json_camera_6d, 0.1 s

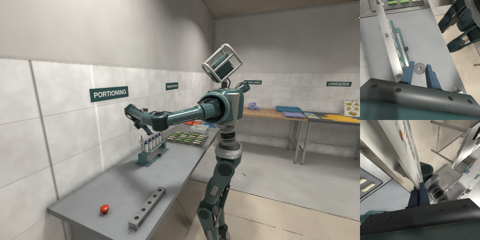R 381 -14 1601, 12 84 -53, 80 -39 -45, 2. L -214 86 1175, 46 71 53, 60 19 -78, 29. Base. Camera 638, 1 -97 -25
{"right": {"position": [0.381, -0.014, 1.601], "rotation": [0.586, 0.369, 0.722, 0.802, -0.394, -0.449], "gripper": 0.002}, "left": {"position": [-0.214, 0.086, 1.175], "rotation": [0.657, -0.672, 0.341, 0.600, 0.193, -0.776], "gripper": 0.029}, "base": [0.000, 0.000, 0.000]}

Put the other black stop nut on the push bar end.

{"right": {"position": [0.381, -0.014, 1.601], "rotation": [0.587, 0.368, 0.721, 0.800, -0.396, -0.450], "gripper": 0.000}, "left": {"position": [-0.215, 0.090, 1.177], "rotation": [0.658, -0.672, 0.340, 0.600, 0.194, -0.776], "gripper": 0.024}, "base": [0.000, 0.000, 0.000]}
